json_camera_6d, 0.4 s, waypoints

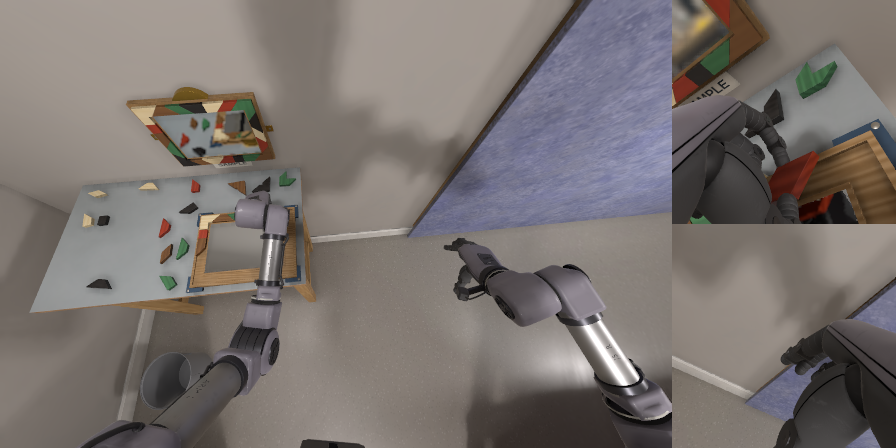R 320 118 628, 0 42 91, 7 -91 42, 96, tips 15 -12 123, 26 105 124, 5 106 125, -16 106 122, -40 102 103. L -233 -39 810, 0 42 91, 29 87 -40, 13, tips 15 -26 108, 22 -63 110, 5 -45 63, -12 -43 56, -28 -40 51. Base. Head 4 65. Camera 759, 0 -42 -91
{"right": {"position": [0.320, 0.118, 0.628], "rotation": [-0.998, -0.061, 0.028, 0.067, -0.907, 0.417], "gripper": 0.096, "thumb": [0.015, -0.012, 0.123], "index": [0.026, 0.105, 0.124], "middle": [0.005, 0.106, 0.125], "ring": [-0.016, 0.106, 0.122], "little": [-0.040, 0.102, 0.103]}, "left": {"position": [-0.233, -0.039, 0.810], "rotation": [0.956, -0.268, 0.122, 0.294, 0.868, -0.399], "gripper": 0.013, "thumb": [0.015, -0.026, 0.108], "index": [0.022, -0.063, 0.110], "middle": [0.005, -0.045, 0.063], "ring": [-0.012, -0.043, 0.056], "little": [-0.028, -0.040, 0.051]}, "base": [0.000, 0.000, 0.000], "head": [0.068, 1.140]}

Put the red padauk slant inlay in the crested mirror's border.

{"right": {"position": [0.320, 0.118, 0.628], "rotation": [-0.998, -0.062, 0.028, 0.068, -0.906, 0.417], "gripper": 0.096, "thumb": [0.015, -0.012, 0.123], "index": [0.026, 0.105, 0.124], "middle": [0.005, 0.106, 0.125], "ring": [-0.016, 0.106, 0.122], "little": [-0.040, 0.102, 0.103]}, "left": {"position": [-0.233, -0.043, 0.818], "rotation": [0.953, -0.270, 0.136, 0.303, 0.850, -0.431], "gripper": 0.000, "thumb": [0.017, -0.037, 0.104], "index": [0.021, -0.051, 0.104], "middle": [0.005, -0.045, 0.063], "ring": [-0.012, -0.043, 0.056], "little": [-0.027, -0.039, 0.051]}, "base": [0.000, 0.000, 0.000], "head": [0.068, 1.140]}
